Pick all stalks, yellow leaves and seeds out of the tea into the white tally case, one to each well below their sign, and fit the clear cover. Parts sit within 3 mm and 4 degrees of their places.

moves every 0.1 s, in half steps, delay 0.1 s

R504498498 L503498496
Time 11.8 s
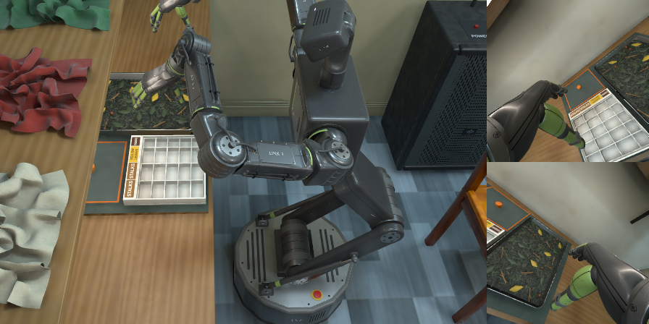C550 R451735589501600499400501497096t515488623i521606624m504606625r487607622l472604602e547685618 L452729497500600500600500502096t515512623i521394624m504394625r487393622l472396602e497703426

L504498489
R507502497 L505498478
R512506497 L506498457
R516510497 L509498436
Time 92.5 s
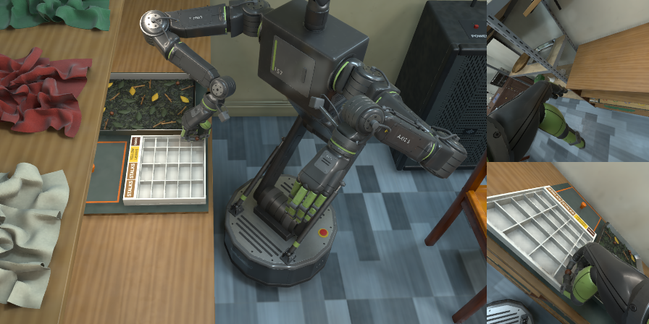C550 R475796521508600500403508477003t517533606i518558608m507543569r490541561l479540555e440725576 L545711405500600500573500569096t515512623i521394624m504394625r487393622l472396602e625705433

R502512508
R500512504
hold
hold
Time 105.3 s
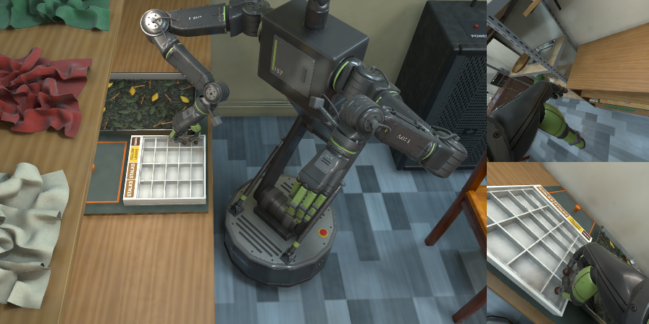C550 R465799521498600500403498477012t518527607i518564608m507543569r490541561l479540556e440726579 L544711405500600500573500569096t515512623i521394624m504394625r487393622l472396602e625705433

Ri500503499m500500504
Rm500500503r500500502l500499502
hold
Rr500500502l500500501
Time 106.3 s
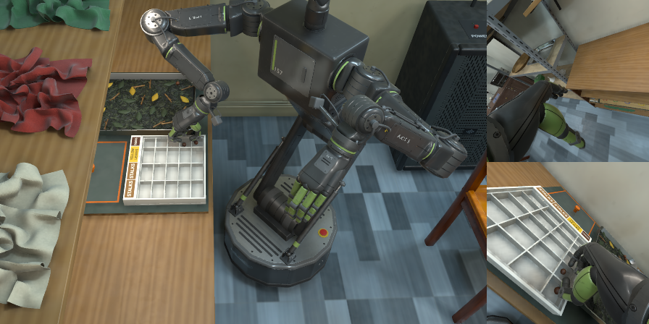C550 R465798521498600500403498477013t517527606i518567607m507543574r490540566l478539559e440725580 L544711405500600500573500569096t515512623i521394624m504394625r487393622l472396602e625705433

R493482508500498500500
R485484514500494500500
R465486528500492500500
R447486543500490500500
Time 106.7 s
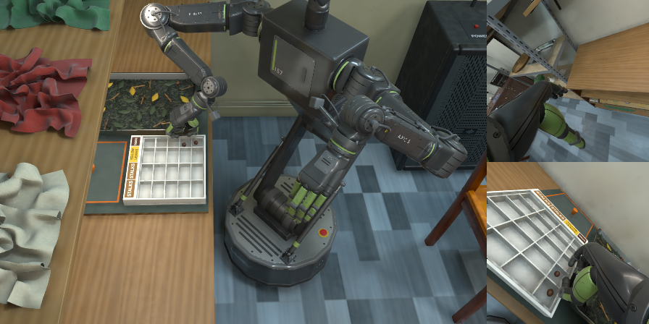C550 R460794524498600500404498474013t517527606i518567607m507543574r490540566l478539559e440722587 L545711405500600500573500569096t515512623i521394624m504394625r487393622l472396602e625705433

R431490568500488500500
R422496592500486500500
R431498615500486500500
R445498630498486501500
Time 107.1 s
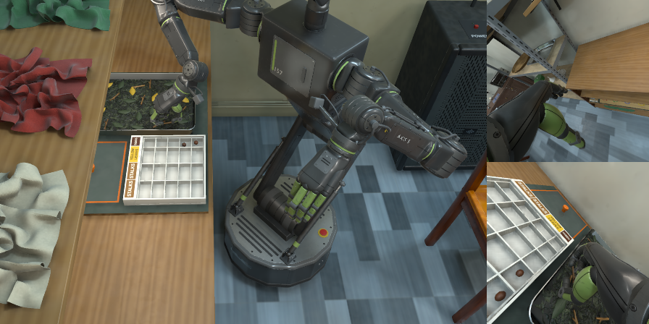C550 R445793543498600500407499464013t517527606i518567607m507543574r490540566l478539559e448719621 L544711406500600500573500569096t515512623i521394624m504394625r487393622l472396602e625705433

R463500637498488501500
R484500638500488500500
R502498639500488500500
R524500639500486500500e678482595
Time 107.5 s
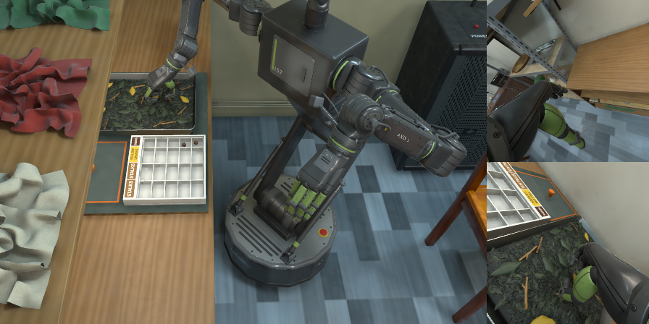C550 R440793572498600499411498455013t517527606i518567607m507543574r490540566l478539559e480720654 L544711406500600500573500569096t515512623i521394624m504394625r487393622l472396602e625705433

R541500629500486500500e667460562
R548504606500488500500
R542508575500490500500
R530510545500492500500
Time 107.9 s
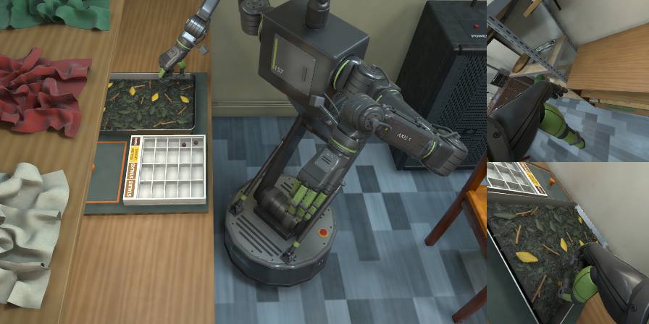C550 R449794595498600499415498447013t517527606i518567607m507543574r490540566l478539559e509709663 L545711406500600500573500569096t515512623i521394624m504394625r487393622l472396602e625704433

R518508524502494499500
R507504510
hold
hold
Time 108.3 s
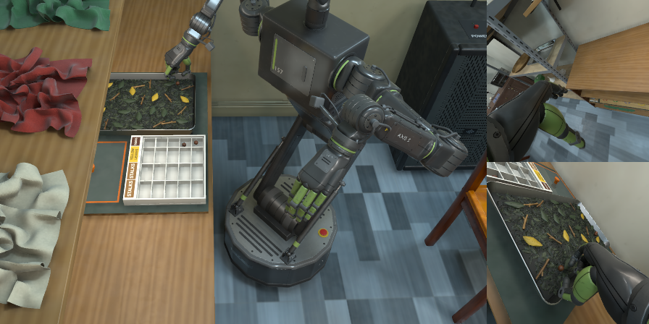C550 R452795599498600499417498445013t517527606i518567607m507543574r490540566l478539559e511706663 L545711406500600500573500569096t515512623i521394624m504394625r487393622l472396602e625704433

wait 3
R499500498
R498502496
hold
hold
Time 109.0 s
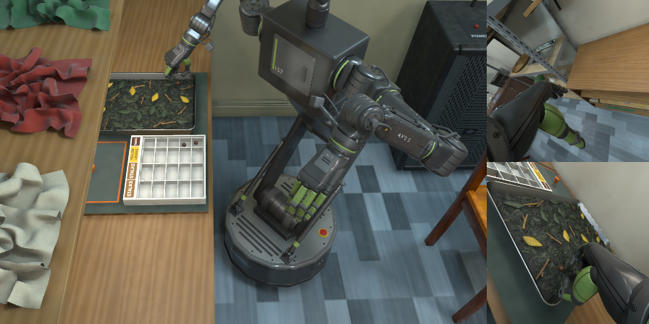C550 R451796598498600499417498445013t517527606i518567607m507543574r490540566l478539559e511707663 L545711406500600500573500569096t515512623i521394624m504394625r487393622l472396602e625704433

R499510494
R497520488
R494524487
R495522489
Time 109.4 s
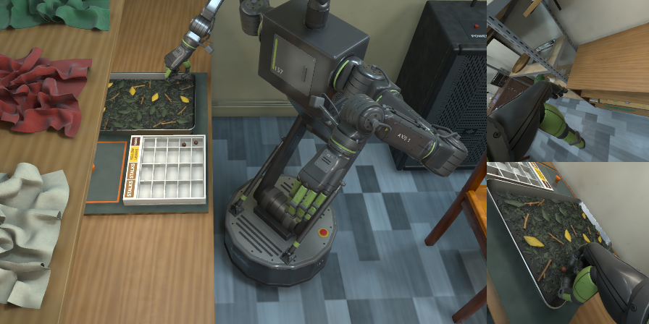C550 R451799597498600499417498445013t517527606i518567607m507543574r490540566l478539559e509712664 L545711406500600500573500569096t515512623i521394624m504394625r487393622l472396602e625704433

R498514492
hold
R500500500
hold
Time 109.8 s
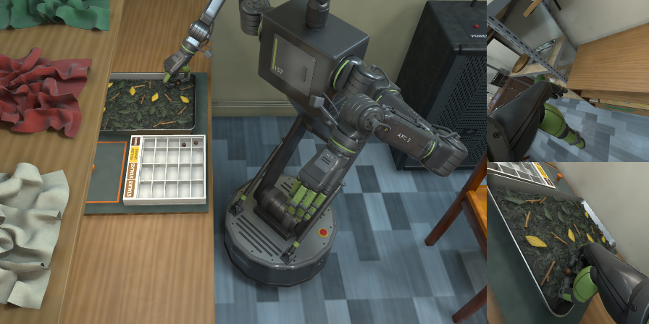C550 R451801596498600499417498445013t517527606i518567607m507543574r490540566l478539559e508714664 L545711406500600500573500569096t515512623i521394624m504394625r487393622l472396602e625704433

Rt500505501i500496501
hold
Ri500495500
Ri501495500
Ri501495500
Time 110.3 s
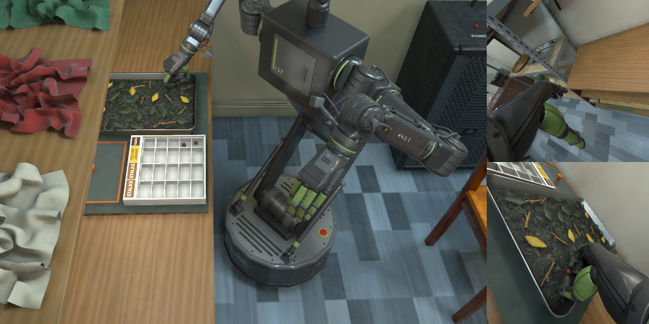C550 R451801595498600499417498445006t517532607i518562608m507543574r490540566l478539559e508714664 L545711406500600500573500569096t515512623i521394624m504394625r487393622l472396602e625704433

Rt501501500i501495500
Rt501498500i500499500
Rt501500499i500499499m500500499r500500499l501500499
R501500502m500500497r500500497l501501498
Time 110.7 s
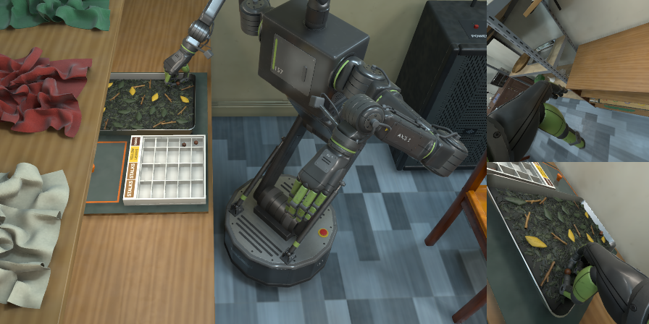C550 R450801595498600499417498445004t518531606i519559608m507543574r490540566l478539559e508714664 L545711406500600500573500569096t515512623i521394624m504394625r487393622l472396602e625704433

Rt500503499i500498499l501500497
Rm500500497r500500497l500500498
Rm500500497r500501498l500500498
hold
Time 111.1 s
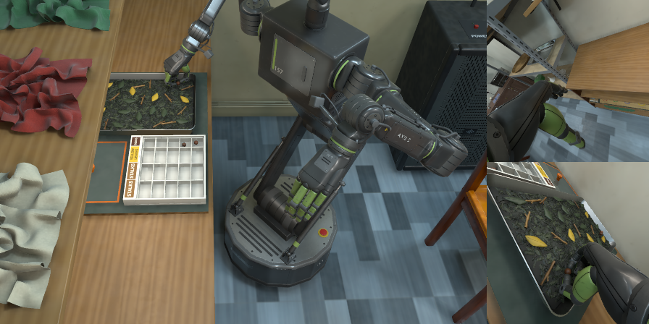C550 R451801596498600499417498445003t518533606i518558607m507543570r490540562l479539556e508714664 L545711406500600500573500569096t515512623i521394624m504394625r487393622l472396602e625704433

Rr499501499l500501499
hold
hold
R491482491500502500500
R479466479500504500500e483498497
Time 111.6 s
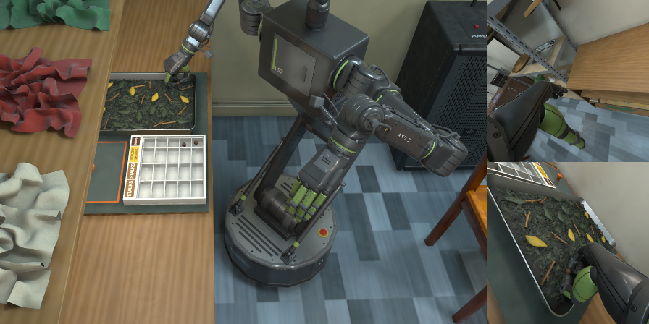C550 R450800595498600499416498445003t518533606i518559607m507543569r490541561l478540555e507714663 L545711406500600500573500569096t515512623i521394624m504394625r487393622l472396602e625704433

R463460455500508500500e456514492
R447462430500510500500e419528483
R441476400500512500500e375538460
R442492375500514500500e339532433
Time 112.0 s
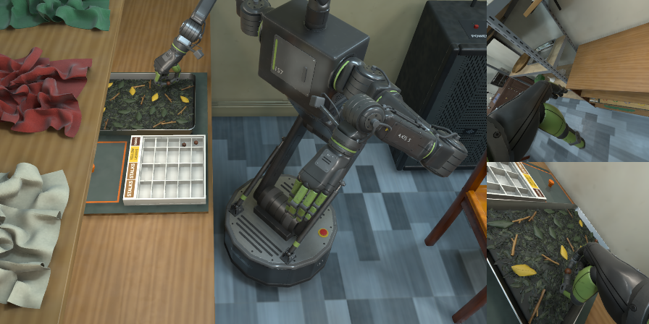C550 R440793580499600499413499452003t518533606i518559607m507543569r490541561l478540555e490719659 L545710406500600500573500569096t515512623i521394624m504394625r487393622l472396602e625705433

R461498362501514502500
R481496354501514502500
R510496353500514500500
R534496353498514501500e379496330 Le500500500
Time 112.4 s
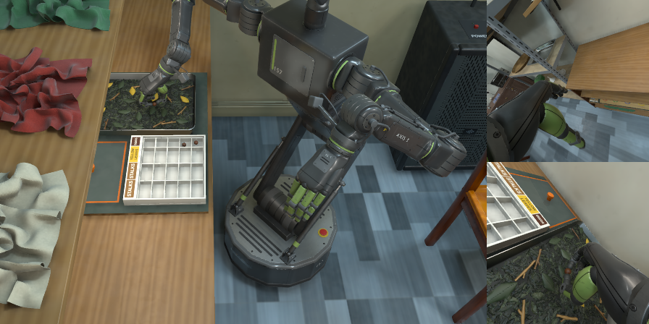C550 R435793549499600500408499461003t518533606i518559608m507543569r490541561l478540555e455718632 L544711406500600500573500569096t515512623i521394624m504394625r487393622l472396602e625705433

R554498372498516501500
R567498395498516501500
R565504422498512501500
R558514446500510500500e482510387
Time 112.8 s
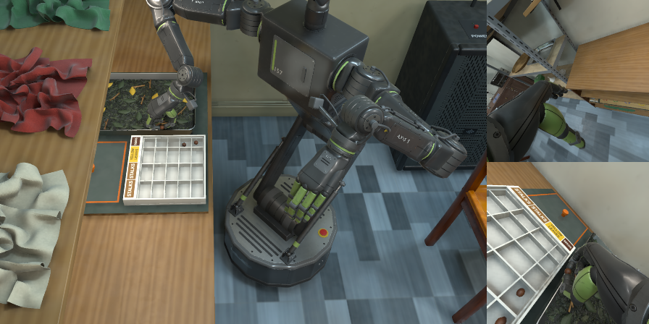C550 R450794524498600499404498473003t518533606i518559608m507543569r490541561l478540555e441721599 L544711405500600500573500569096t515512623i521394624m504394625r487393622l472396602e625705433

R543520469500510500500e491506416
R526522481e496514451
R513520494500502500500e500518478
R504512500e500510491
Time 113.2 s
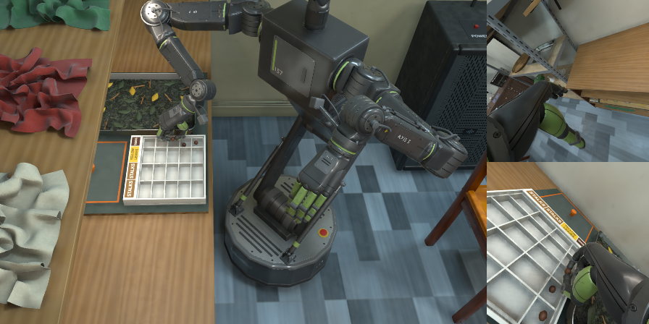C550 R455798520498600500403498476003t518533606i518559607m507543569r490541561l478540555e440724586 L545711405500600500573500569096t515512623i521394624m504394625r487393622l472396602e625705433

R499506503e501504497
R499504503
hold
hold
